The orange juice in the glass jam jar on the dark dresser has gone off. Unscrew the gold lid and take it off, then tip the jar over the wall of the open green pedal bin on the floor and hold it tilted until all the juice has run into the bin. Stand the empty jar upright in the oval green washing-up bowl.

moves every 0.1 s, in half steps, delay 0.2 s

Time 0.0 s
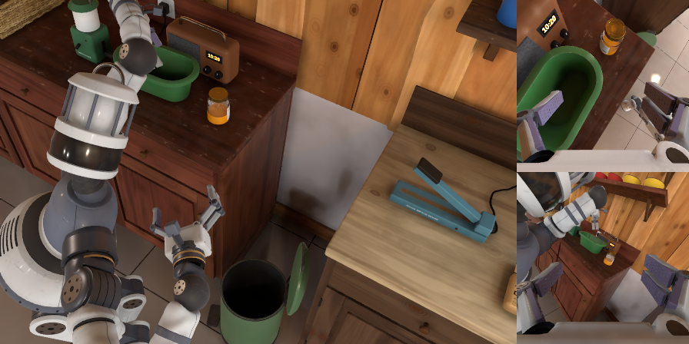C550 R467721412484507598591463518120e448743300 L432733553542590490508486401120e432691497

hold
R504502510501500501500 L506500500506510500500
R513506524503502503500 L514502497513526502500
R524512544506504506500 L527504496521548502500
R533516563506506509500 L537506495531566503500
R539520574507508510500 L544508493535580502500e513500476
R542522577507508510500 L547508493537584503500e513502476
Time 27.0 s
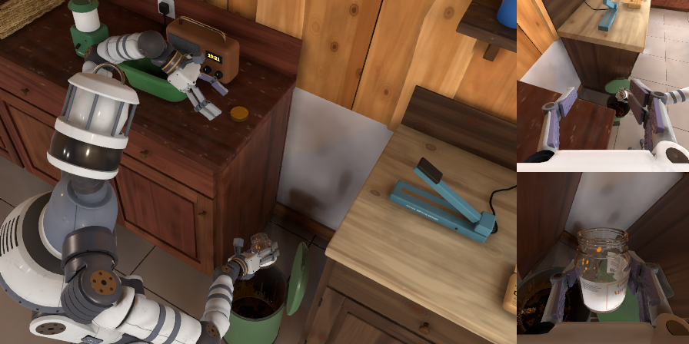C550 R520849462553546571582450472070e480792362 L480731504575564483478500402084e391733546

R491398542522494534500
R494398540521494533500
R497398534521494530500
R497404531520494526500
R496406530520496517500
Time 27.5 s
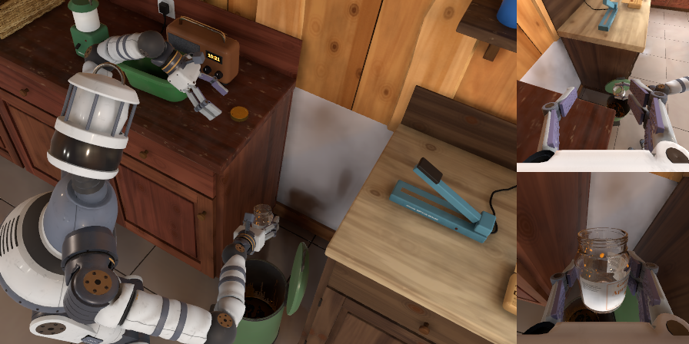C550 R518824473537544582593482468070e489776362 L480731504575564483478500402084e391733546

R488406534520496509500 L500502500
R477404542520496503500 L507508499
R470404549517496497500 L518518496
R463402556517494494500 L537534492
R461404555517494494500 L550548488
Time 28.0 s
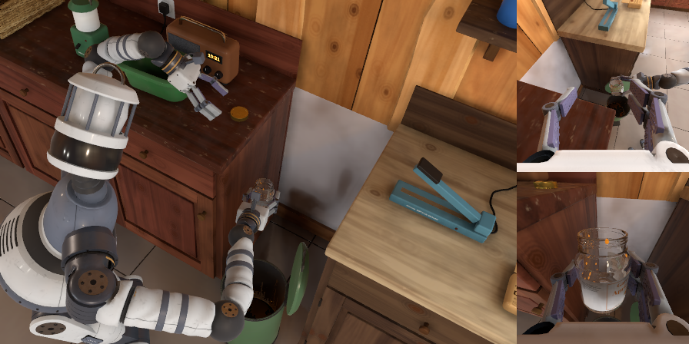C550 R516803480528536589595499470070e493766364 L480731504575564483478500402084e392733546

R459402555516494496500 L557556486
R460404553516496496500 L557554486
R461412552516494496500 L552548488
R466424545514494497500 L545540489
R476444532510496499500 L533528493
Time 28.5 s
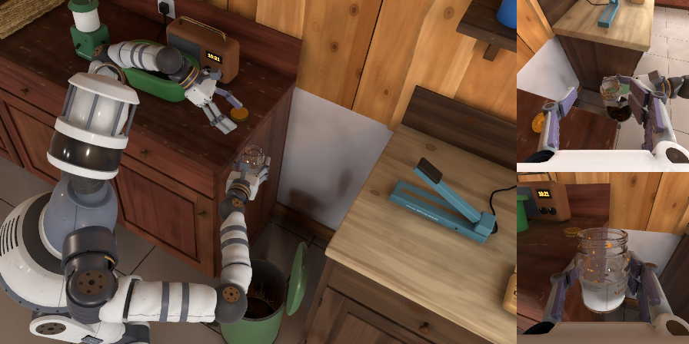C550 R506777494525522594597500475070e494761372 L492742502574565483478500402084e398733546

R484464521 L520518495500502500460
R493480510504500499500 L510510496500502500460
L504502499501500499460
hold
L499498501500500500460
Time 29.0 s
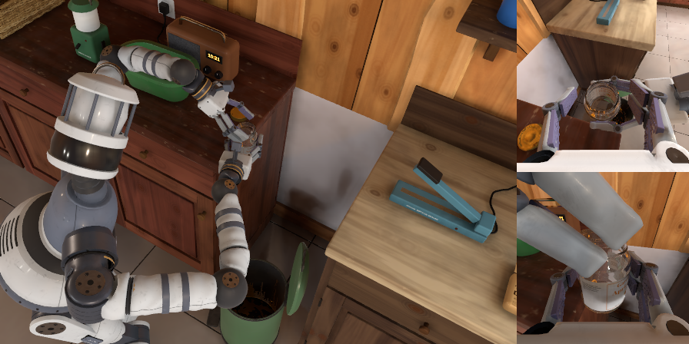C550 R501765502522515596597500477070e493758379 L499749500574565483477500403084e403732545

L499500501500500500490
L500502500501500499490
L500502500501498499490
hold
hold
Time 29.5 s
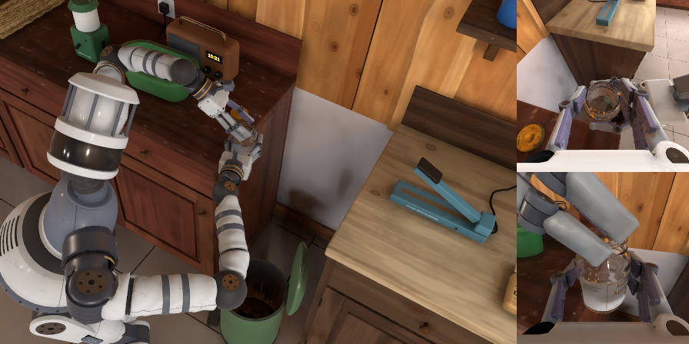C550 R501764502522512597597500478070e493760379 L500749500574564482477499403054e403733545

hold
hold
hold
hold
hold
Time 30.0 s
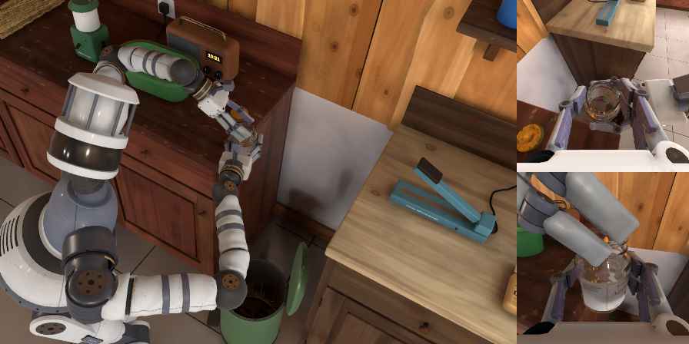C550 R501764502522512597598500478070e493760379 L500749500574564482477498403054e402733545

hold
hold
hold
hold
hold
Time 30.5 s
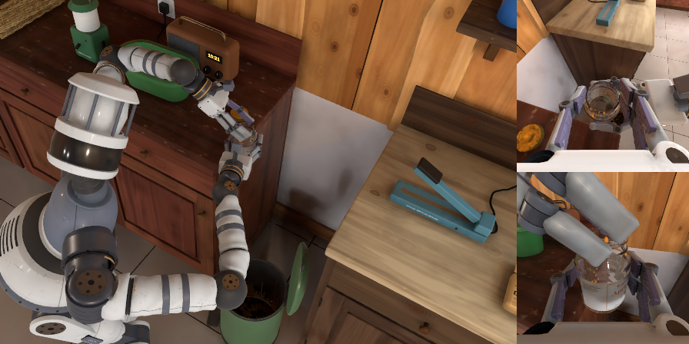C550 R501764502522512597598500478070e493759379 L500749500574564482477498403054e402733545

hold
hold
hold
hold
hold
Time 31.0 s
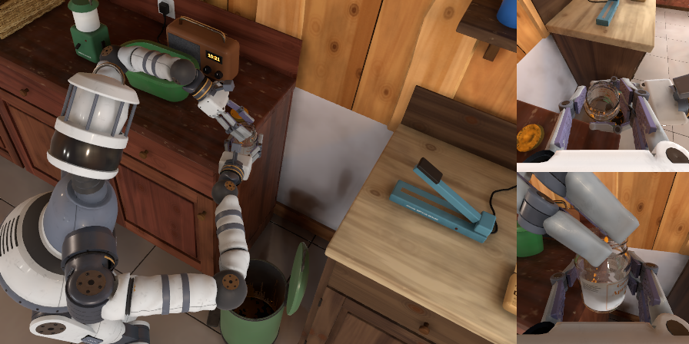C550 R501764502522512597598500478070e493759379 L500749500574564482477498403054e402733545

hold
hold
hold
R500500500497502500526
hold
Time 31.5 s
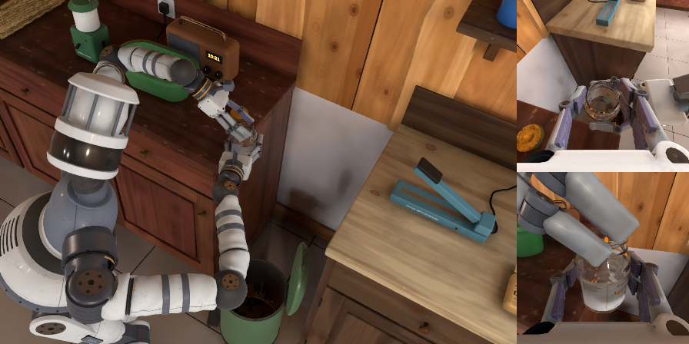C550 R501764502522512597598500478070e493759379 L500749500574564482477498403054e402733545

hold
hold
L500500500503500500500
R500500500499500501500
L500496500
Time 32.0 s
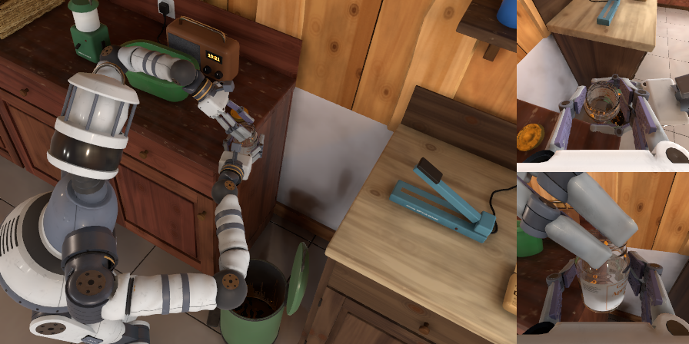C550 R501764502522513597597500477087e493759379 L500749500575564483478499402054e403733545

R497500494 L500494500
R496500484 L500488500
R493500467 L493480507500496497500
R489498452 L484472518500492497500
R486496438 L470468535499488496500
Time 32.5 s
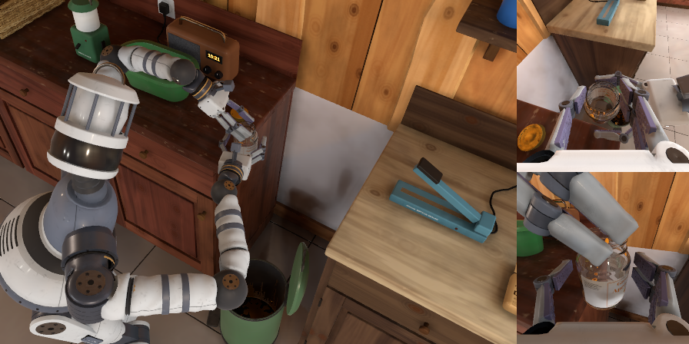C550 R500764501522514597597500477096e493758378 L500748500574565482477500403054e403732545

R484496432 L457466548499484496500
R485496433 L447470560500480494500
R485496436 L439472572500478494500
R488496450 L434474576500478494500
R490498467 L433472577500478497500
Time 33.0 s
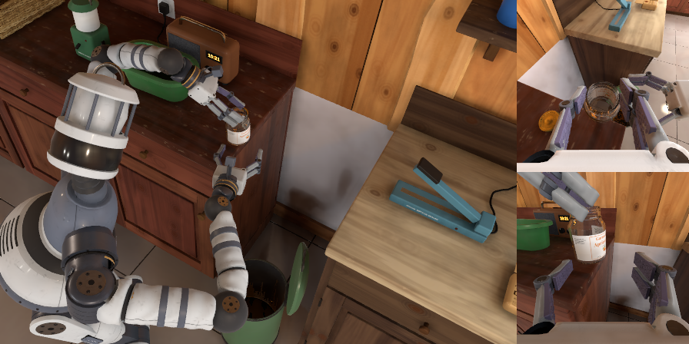C550 R497763486523514596597500477096e494759364 L492741509578562491488500401054e394734546

R496500484 L431470579500478497500
L430468580500478497500
L429468581500476497500
L431468579501476496500
L433470577501476496500
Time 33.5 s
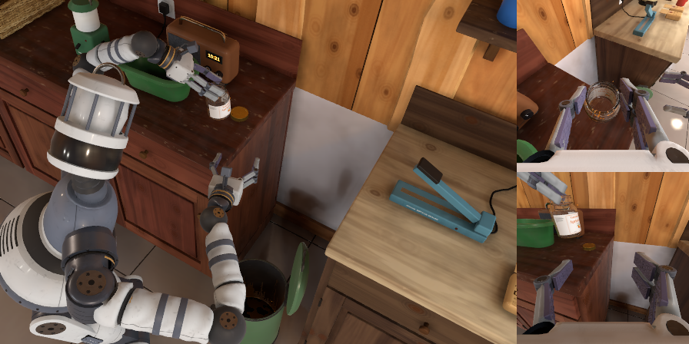C550 R495763479522514597597500477096e493759357 L475734528581559505506500400054e380743546

Re500500500 L434470576501478499500e468514493
L433472577501476499500
L433478577501474499500
L437484570501474499500
L444492563500476500500
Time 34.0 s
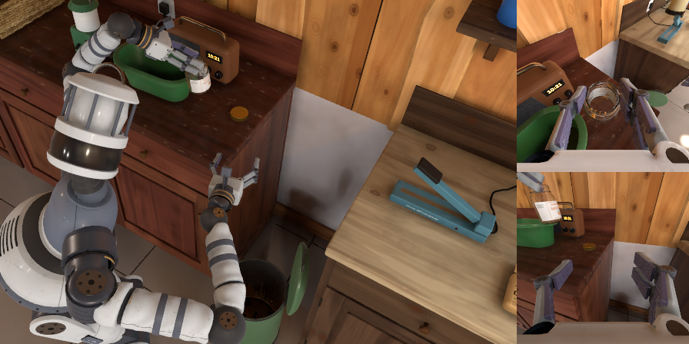C550 R495763479522514597597500478096e493759357 L459727546580557520525500403054e372747544

L459498546500482500500
L474500531500488500500
L487500515
hold
hold
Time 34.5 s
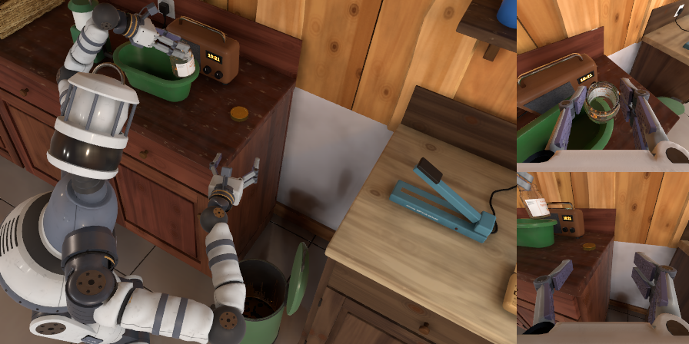C550 R495763479522514597597500477096e493759357 L447725559576556533540500408054e368751543

hold
hold
hold
hold
hold
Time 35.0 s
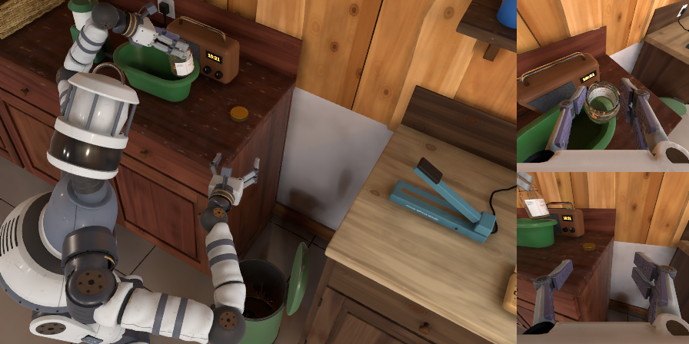C550 R495763479522514597597500477096e493759357 L446725561575556534541500409054e368751543

hold
hold
hold
L494502506500496500500
L489506511500494500500
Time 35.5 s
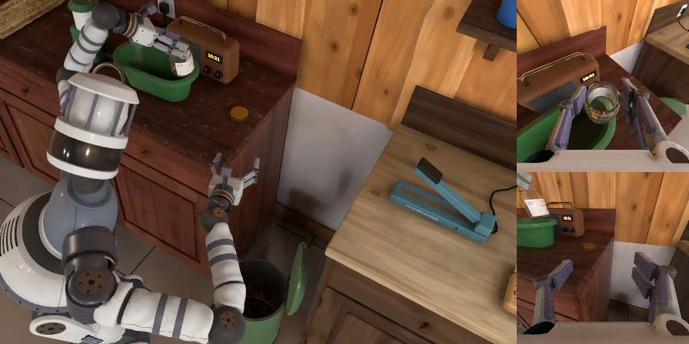C550 R495763479522514597597500477096e493759357 L446725561575556534541500409054e368751543

L481516521500490500500
L476526529500488503500
L467540535499484504500
L461548538497482506500
L462556535496480504500
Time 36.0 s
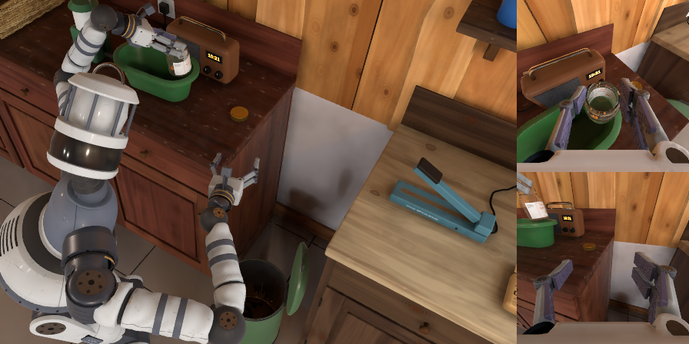C550 R495763479522514597597500477096e493759357 L443728564573557538547500411054e365753542

L463562531494482506500
L464566527496484507500
L464564524496486507500
L467558521497488506500
L472550517497490503500
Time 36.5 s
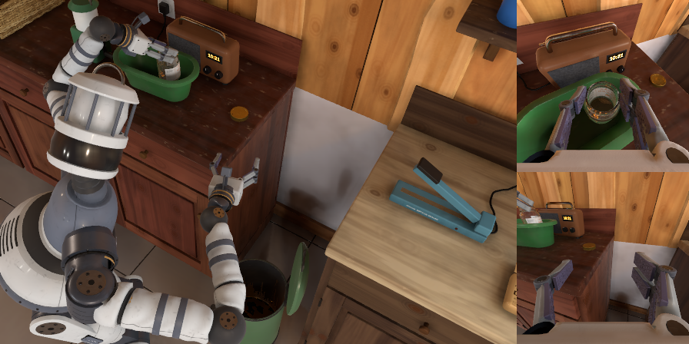C550 R495763479522514597597500477096e493759357 L435741572565560546558500419054e356760536

L477540514497494503500
L484528510497496503500
L490516507
L494508503500498500500
hold
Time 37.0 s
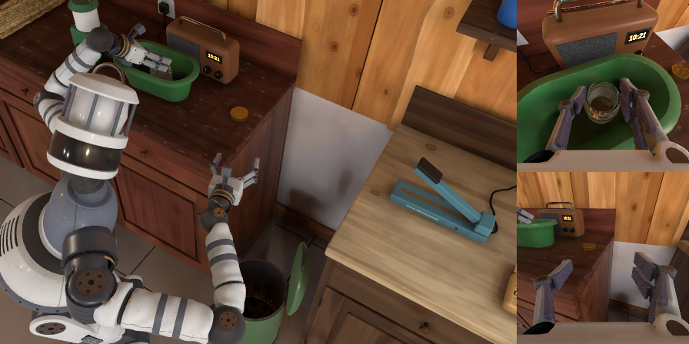C550 R495763479522514597597500477096e493759357 L428754577559564550565500424054e350766531

hold
L500500500
hold
hold
hold
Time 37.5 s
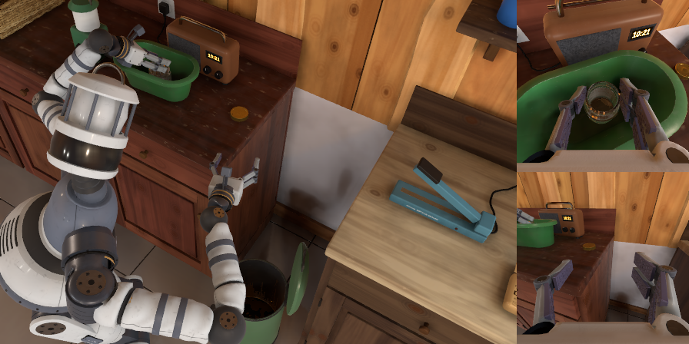C550 R495763479522514597597500477096e493759357 L427755577558564550566500425054e349766530

hold
hold
hold
hold
hold
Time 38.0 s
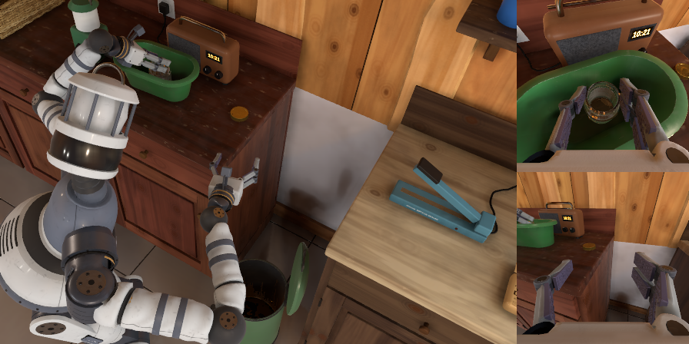C550 R495763479522514597597500477096e493759357 L427755577558564550566500425054e349766530

L500500500500500500526
hold
hold
hold
hold
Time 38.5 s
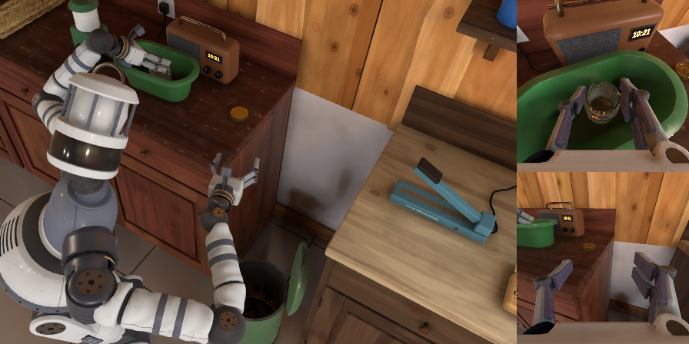C550 R495763479522514597597500477096e493759357 L427755577558564550566500425054e349766530

hold
hold
hold
L499498499
L496494496
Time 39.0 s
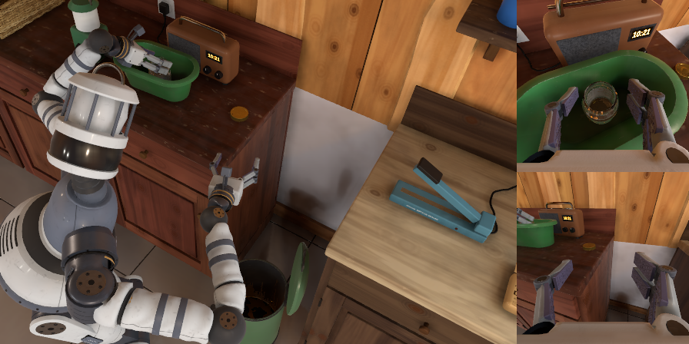C550 R495763479522514597597500477096e493759357 L427755577558564550566500424080e349766530

L493486493
L487476487
L483466483
L482454476500502500500
L486446469500504500500e500470508
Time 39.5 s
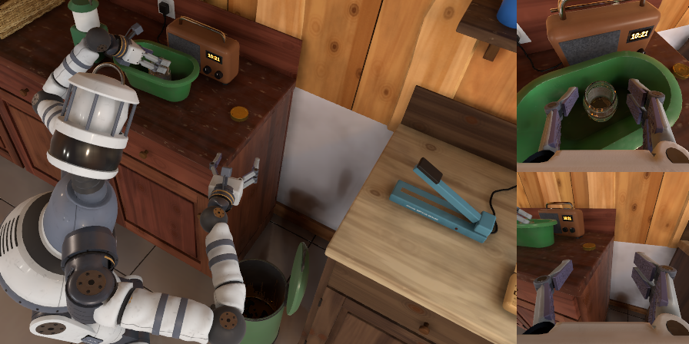C550 R495763479522514597597500477096e493759357 L426753576558564550566500425080e349766530

L502444462501510499500
L517446455503516497500
L537452449501522496500
L550458448503526494500
L554466452503526494500
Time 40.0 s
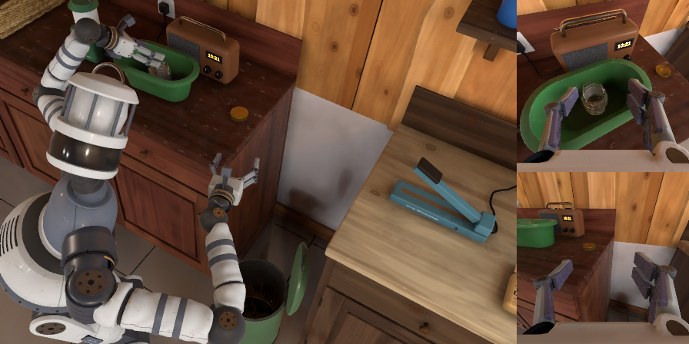C550 R495763479522514597597500477096e493759357 L424741568562563548561500421080e351760533

L550474459503524494500
L536484471501518496500
L521490482501512496500
L511496492
L504498496500502500500
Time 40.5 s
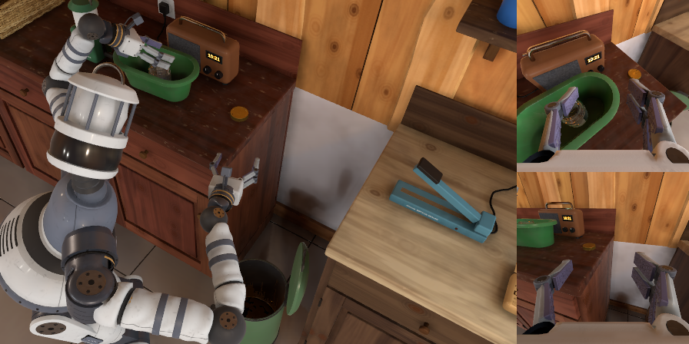C550 R495763479522514597597500477096e493759357 L435733557572559536545500411080e358756538

L500500500
hold
hold
hold
hold
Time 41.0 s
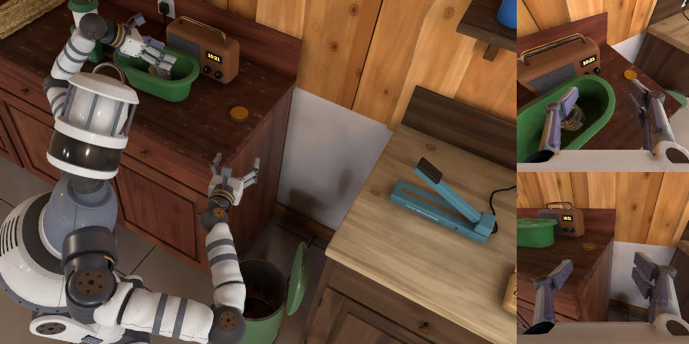C550 R495763479522514597597500477096e493759357 L437732556573559534543500409080e358755538

hold
hold
hold
hold
hold
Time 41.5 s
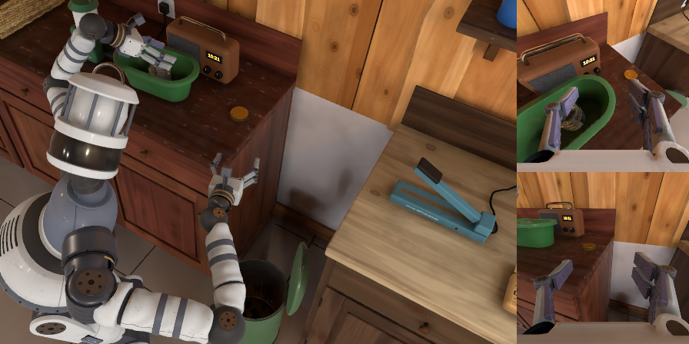C550 R495763479522514597597500477096e493759357 L437732556573559534543500410080e358755538

hold
hold
hold
hold
hold
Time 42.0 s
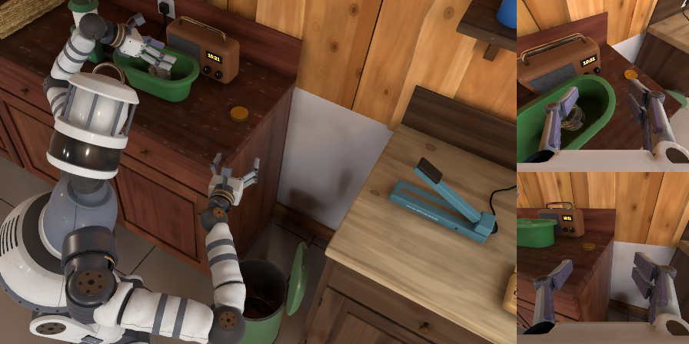C550 R495763479522514597597500477096e493759357 L437732556573559534543500410080e358755538

hold
hold
hold
hold
hold
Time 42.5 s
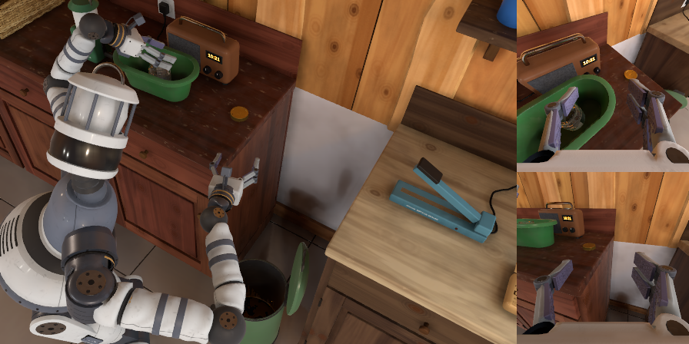C550 R495763479522514597597500477096e493759357 L437732556573559534543500410080e358755538

hold
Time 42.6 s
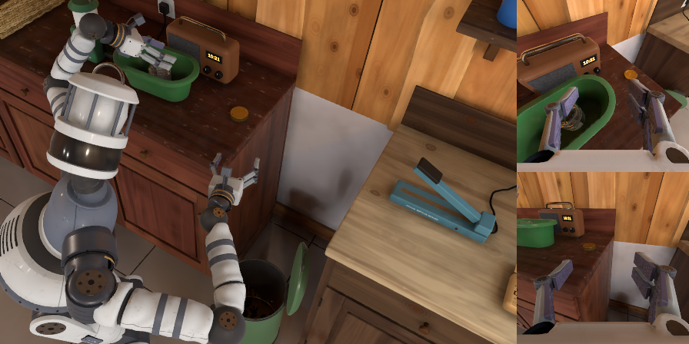C550 R495763479522514597597500477096e493759357 L437732556573559534543500410080e358755538

hold
hold
hold
hold
hold
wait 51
done
